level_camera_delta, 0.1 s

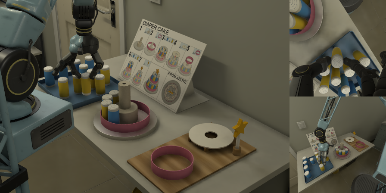R -248 709 1523, -5 100 0, -99 -5 9, 31, tips 0 -29 175, 30 117 162, 0 25 176, -30 111 168. Base. Camera 839, 0 47 88, 100 0 0

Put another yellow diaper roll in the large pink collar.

R508477462500487501485t500514496i500493505m500480493r500499501 B500500500
